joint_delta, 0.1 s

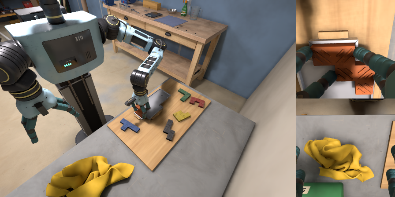R joints -14 134 30 129 -50 71 140, 351 -214 247, 0 0 -100, 0 100 0, 112, tips 19 -66 131, 19 66 131, -19 66 131, -19 -66 131. L joints 58 45 -74 117 -113 94 -114, 391 135 38, -1 0 -100, -100 4 1, 50, tips 19 17 131, 19 -49 131, -19 -19 131, -19 47 132. Torso joints 721. Base. Camera 734 -195 634, -45 52 -73, 73 68 3

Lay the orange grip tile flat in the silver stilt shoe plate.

L498500499500498498501485t500493498i500514500m500511496r500489500 B500500500
